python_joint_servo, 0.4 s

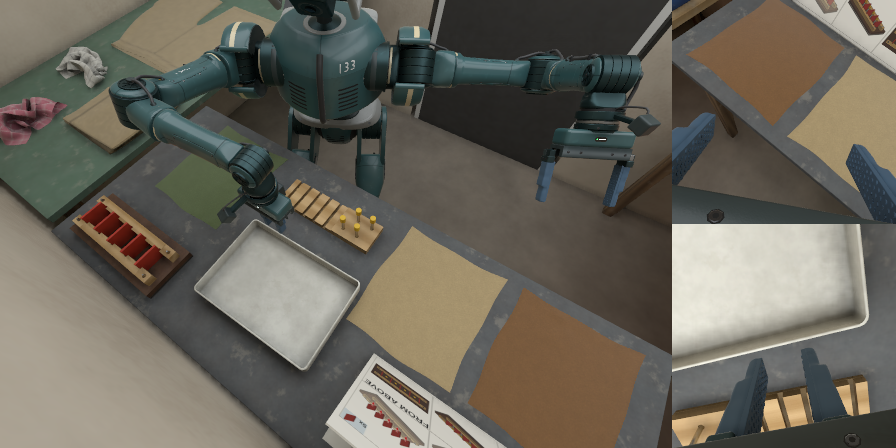R joints 108 26 -100 95 -74 87 -84, 457 -76 912, 0 0 -100, -48 -88 0, 30. L joints 132 97 -96 104 88 -84 7, 422 520 1050, 67 0 -74, 0 -100 0, 110. Torso joints 266. Base. Camera 815 136 1576, -49 -9 -87, -12 99 -4
right.servo_j([1.893, 0.450, -1.741, 1.659, -1.284, 1.521, -1.468])
right.gripper.move(0.030)
left.servo_j([2.306, 1.689, -1.683, 1.820, 1.541, -1.460, 0.130])
left.gripper.move(0.110)
torso.move(0.266)
base.move(0.000, 0.000, 0.000)

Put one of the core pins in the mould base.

right.servo_j([1.896, 0.212, -1.718, 1.583, -1.252, 1.491, -1.311])
left.servo_j([2.306, 1.689, -1.683, 1.819, 1.542, -1.460, 0.129])
